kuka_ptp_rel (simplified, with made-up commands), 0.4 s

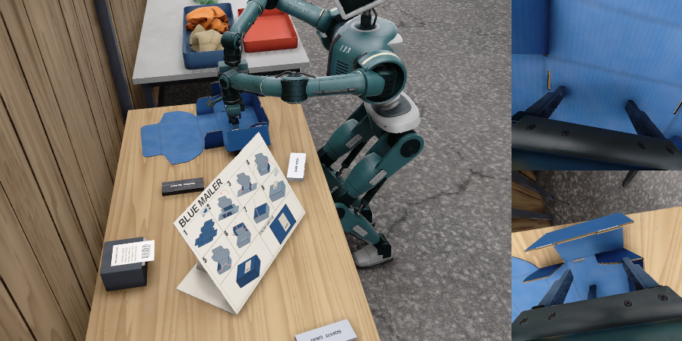R joints 117 26 -121 88 -65 74 -38, 503 -133 91, 1 0 -100, -100 0 -1, 90. L joints 97 9 -108 68 -77 77 -123, 537 26 15, 1 0 -100, 2 -100 0, 109. Torso joints 255. Base. Camera 698 1654 1086, -11 -78 -62, -98 18 -5

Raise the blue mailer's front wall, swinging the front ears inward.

R: PTP_REL {A1 -1.29, A2 -1.12, A3 -0.01, A4 -3.48, A5 1.10, A6 0.71, A7 -2.38}
L: GRIP(110.0)
